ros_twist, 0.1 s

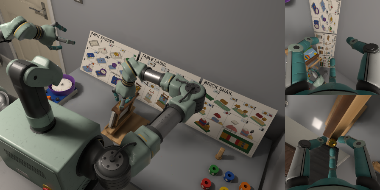R 457 9 300, 2 22 -98, -8 -97 -22, 34, tips 0 -25 147, 22 13 147, -22 13 146. L 507 361 502, 81 -14 -58, 56 51 66, 82, tips 0 49 147, 42 -24 147, -42 -24 147. Camera -224 -400 1129, 65 29 -70, 46 -88 7

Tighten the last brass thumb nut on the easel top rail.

right_twist: {linear: {x: 0.000, y: 0.000, z: 0.000}, angular: {x: -0.01, y: -0.43, z: 1.93}}
right_gripper: {position: 0.034}
right_thumb: {thumb_x: 0.000, thumb_y: 0.000, thumb_z: 0.000}
right_index: {index_x: 0.000, index_y: 0.000, index_z: 0.000}
right_middle: {middle_x: 0.000, middle_y: 0.000, middle_z: 0.000}
left_twist: {linear: {x: 0.000, y: 0.000, z: 0.000}, angular: {x: 0.00, y: 0.00, z: 0.00}}
left_gripper: {position: 0.082}
left_thumb: {thumb_x: 0.000, thumb_y: 0.000, thumb_z: 0.000}
left_index: {index_x: 0.000, index_y: 0.000, index_z: 0.000}
left_middle: {middle_x: 0.000, middle_y: 0.000, middle_z: 0.000}
